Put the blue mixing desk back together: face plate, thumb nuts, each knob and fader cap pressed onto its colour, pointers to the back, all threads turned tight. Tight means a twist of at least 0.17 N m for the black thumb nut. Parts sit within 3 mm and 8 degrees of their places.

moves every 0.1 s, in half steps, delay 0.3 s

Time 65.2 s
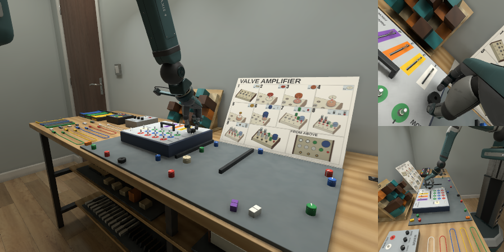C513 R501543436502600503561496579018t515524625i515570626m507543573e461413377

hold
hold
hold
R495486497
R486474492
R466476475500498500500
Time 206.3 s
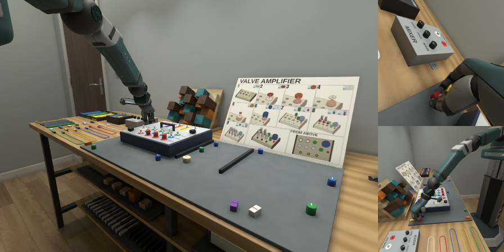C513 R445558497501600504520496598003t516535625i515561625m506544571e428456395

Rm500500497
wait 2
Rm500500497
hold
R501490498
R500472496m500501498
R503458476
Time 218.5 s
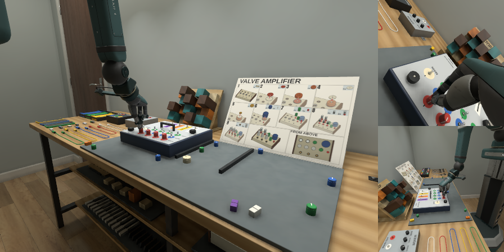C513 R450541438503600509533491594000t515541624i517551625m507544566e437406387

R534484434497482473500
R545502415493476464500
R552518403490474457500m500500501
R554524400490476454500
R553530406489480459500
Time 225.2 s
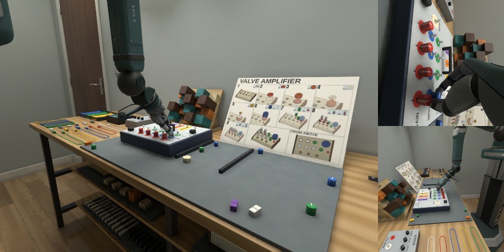C513 R481545425554584507492497600004t515533624i516560625m506545562e452412383

Rt500499500i500501500
Rt500497500i499503500
Rt500496500i500504500
hold
Rt500499500i500503500m500500502
Rm500497504
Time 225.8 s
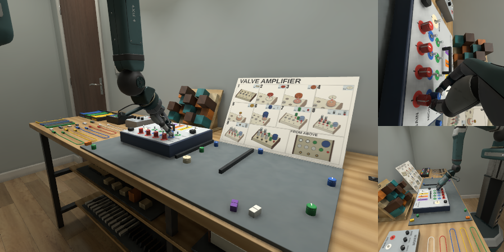C513 R481545425554584507492497600008t515531624i515562625m506545562e452412383

R502500501498502503500m500499506
R505498503494516522500m500499508
R511494504489534542500t500499500
R514492504484544551500m500500505
R515492502482548550500
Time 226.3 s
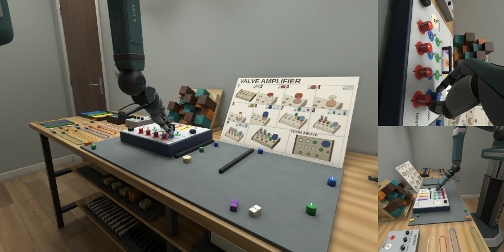C513 R481545425552585505494498600010t515529624i515565625m506543567e452412383

R515494502480550546500m500500502
R513494501478552545500
R513494498477554542500
R512496495477552535500
R503498495485532521500
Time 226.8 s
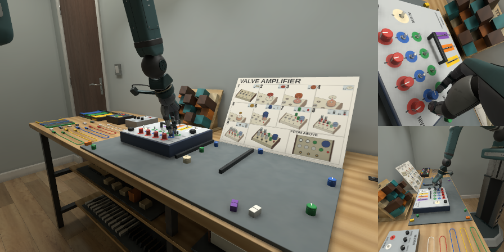C513 R483543424501597476537522590011t515528624i515565625m506543573e455406379

R495498497
R490500501
R491500507500496500500
R490500508
R489500507500496500500m500500501
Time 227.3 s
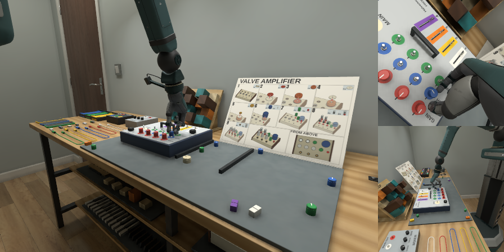C513 R483542424477592468553539575011t515528624i515566625m506543574e456408378

R491500504
R492500502
hold
hold
hold
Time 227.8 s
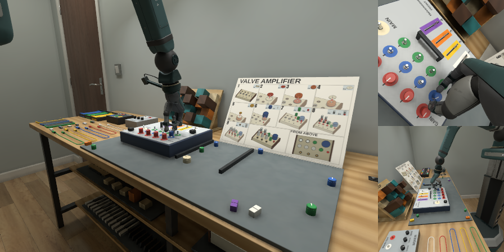C513 R480543425478592467551539577011t515528624i515566626m507543574e455408379

hold
hold
R498500499
hold
hold
hold
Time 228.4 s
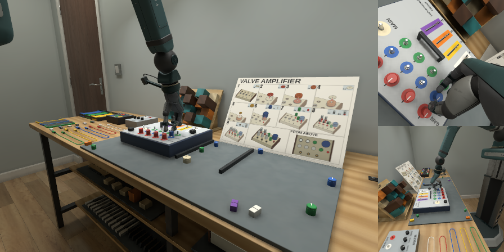C513 R480543425478592467551539577011t515528624i515566626m507543574e455408379

hold
R500500504500498500500
R499498509
R499492506504500498500
R500486500509500493500
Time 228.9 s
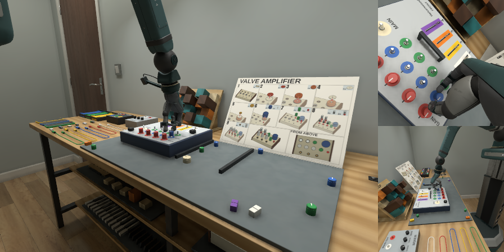C513 R480543425478592467551539577011t515528624i515566626m507543574e455408379

R499482497507500495500
R498482499
R500490500
hold
hold
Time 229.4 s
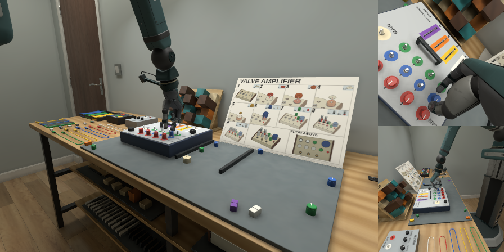C513 R480539426481594471551534579011t515528624i515566625m507543574e454405379

hold
R501500498506500497500t500504500i500495500
R502500497512500491500
R501500494520500486500t500504500i500495500
R502502492526502483500t500504500i500494500
R503504490531502479500i501494500
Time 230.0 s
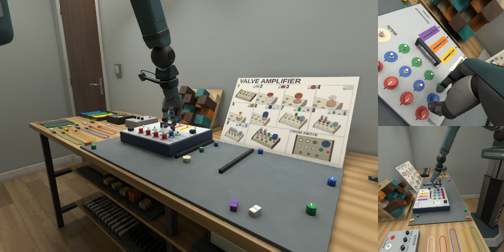C513 R480539426483595474552531580009t515530624i515564626m507543574e453403378

R503504490533502480500t500503500i501494500
R501502491527502481500t500504500i501494500
R501502494522502485500t500504500i501494499
R502504497t500504500
R501508498504500498500t500504500
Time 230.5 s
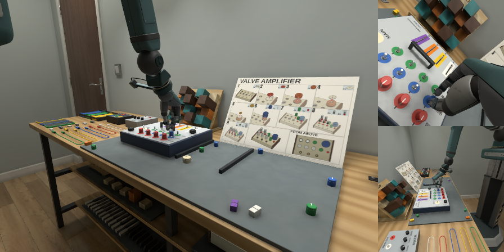C513 R481539425499600500556501583000t515535624i516555626m506543574e454403377

R502510501t500504500
R500512500t500505500
R500516500t500502499
R500522500t501507498i501493498m500500498
R500526500m500500497
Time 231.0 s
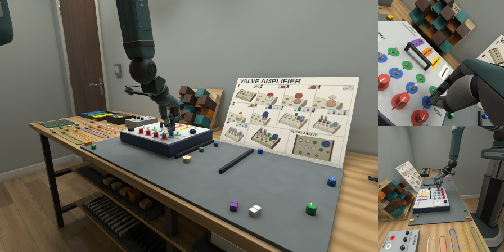C513 R482541425505600508556491582000t515539625i517552625m506543575e455405378

R500528500
Rm500500497
Rt501506498m500500497
hold
hold
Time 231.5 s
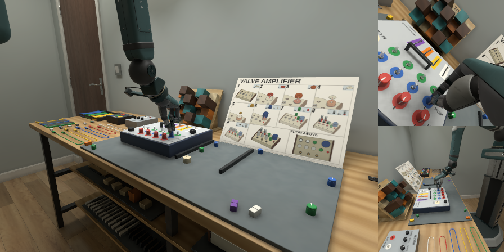C513 R482541425505600508556490582000t515540624i517551626m507543572e455406378

R500508500t501505498i501495498
R504488498497500501500t500498500i499503500m500500502
R520474489498502499500t500490500i498512500m500500504
R539466474498504496500t500488500i498515500m500500505
R564476459495506493500
R589490448493510491500
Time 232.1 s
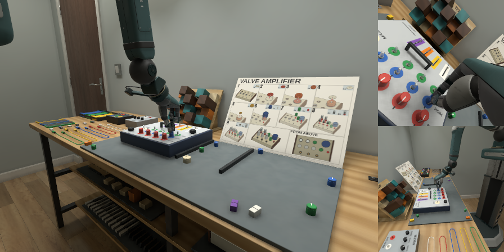C513 R483540424505600507556491582000t515539624i517552625m507543570e455403377

R599502442493512491500
R601506439493510489500
R601508439493510489500
R602508437492510490500
R602508437492508490500
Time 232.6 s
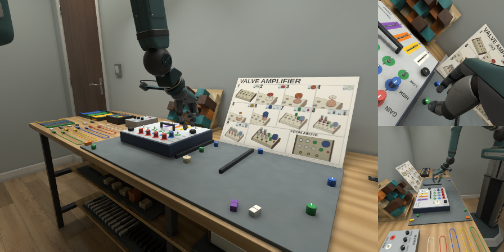C513 R503536412512599502562491578012t515528624i515566625m507543574e466402367

R602508437492508490500
R599508438492508490500
R599508438491506492500
R602508437489506491500
R602508437489504491500
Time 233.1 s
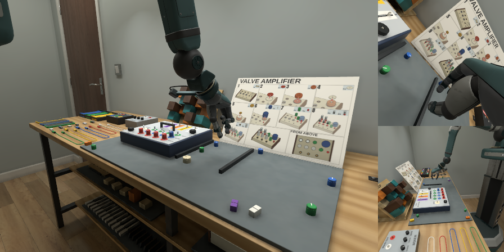C513 R527538397520598494567491574012t515528624i515566625m507543574e475406359

R599508438489504491500
R599508438491504492500
R599510438490504494500
R598510439490502494500
R594516442490502494500
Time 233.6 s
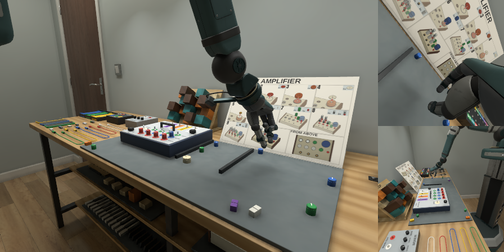C513 R555540381526595483570493571012t515528624i515566625m507543574e485414348

R584522447490502494500
R558528464494500494500
R530530481498500496500
R511520493
hold
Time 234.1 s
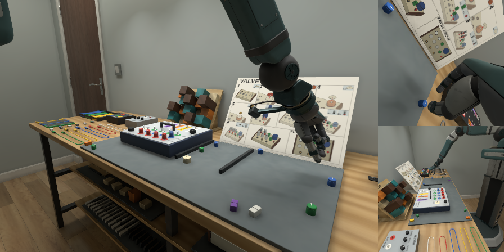C513 R582545364530591473571497570012t515528624i515566625m507543574e493431338

hold
hold
R500520500
R502542501
R502546501
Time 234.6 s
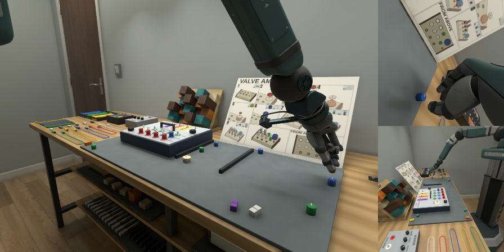C513 R584548362531591472572497570012t515528624i515566625m507543574e493435337

R502538501
R500520500
hold
R500500500
hold
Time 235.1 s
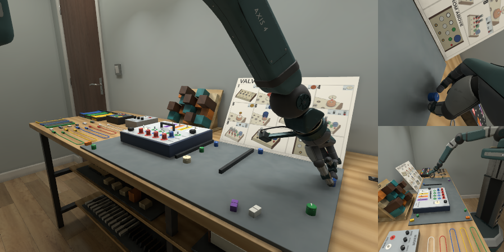C513 R585558362531591472572497570012t515528624i515566625m507543574e493444337

Rt500504500i500495500
hold
Rt500504500
Rt500504500i501495500
Ri501495500
Rt500499500i500499500
Rt500503499i500496498m500500499
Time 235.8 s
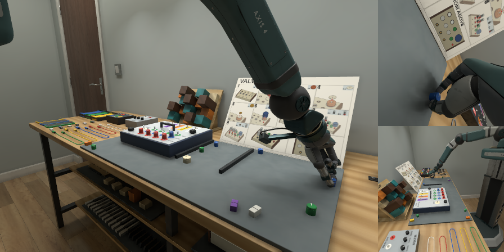C513 R585558362531591472572497570006t515531624i515562625m507543574e493444337

Rt501507498i501493497m500500497
Rt501508498
Rt501508498m500500497
Rm500500497
Rm500500497
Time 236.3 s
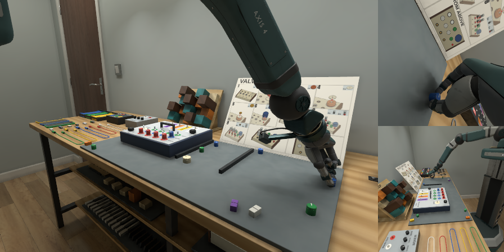C513 R585558362531591472572497570005t515531624i516559625m507543573e493444337

Rm500500497
hold
Rm500500497
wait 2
Rm500500497
R500498500
R497484501
R490468506500498500500m500501498
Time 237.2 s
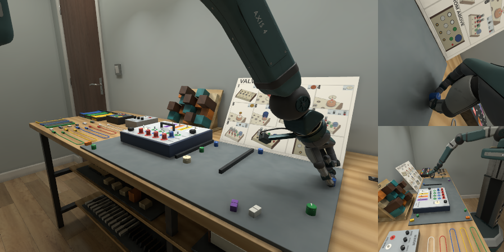C513 R585558362531591472572497570004t515532624i516559625m507544566e493444337

R469458521500496500500
R443462534500492500500
R422470547500488500500
R409478556499486502500
R405484560499484502500
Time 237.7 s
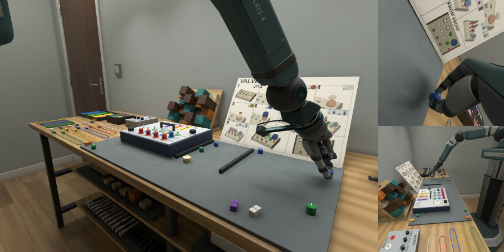C513 R582552364532591473570496571005t515532624i516559625m507545563e493437338

R403486559500484500500
R402488561500484500500
R402488561499482502500
R402488561499482502500
R404486562502482501500
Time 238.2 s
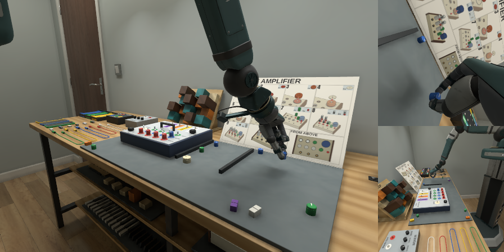C513 R558546378536591477560496580005t515532624i516559625m507545562e487420348

R403486563502480501500
R401488562499480502500
R402488561499478502500
R402488561500478500500
R401486562502478501500
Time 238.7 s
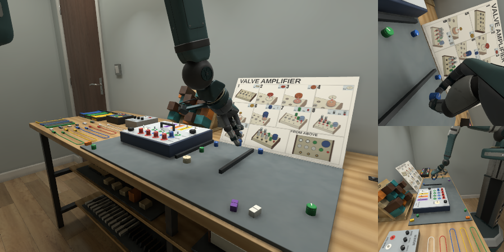C513 R532542395539591484546496589005t515532624i516559625m507545562e477411359

R401488562501478503500
R402488561500476500500
R402488561500476500500
R401488562500476500500
R402490561500476500500
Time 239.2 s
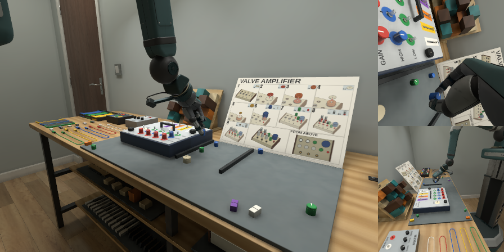C513 R506539411541591492527497596005t515532624i516559625m507545562e465405370

R405496555499478502500
R417504551501480503500
R442516536502486501500
R467522520
R486516508
